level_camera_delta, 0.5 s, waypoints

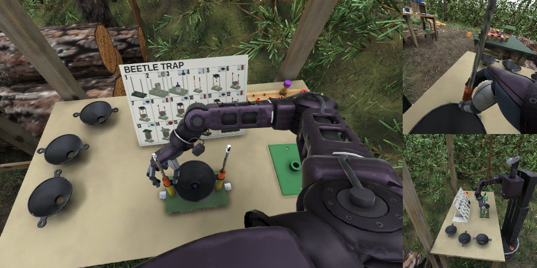R -98 498 169, 3 86 -51, -99 -3 -12, 33, tips 13 17 105, 20 62 105, 5 62 105, -8 34 54, -18 34 47. Base. Camera 634, 0 84 55, 100 0 0

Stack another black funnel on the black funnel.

R497483515502501498499t500500500i500499500m500500500r500500502l500499503 B500500500
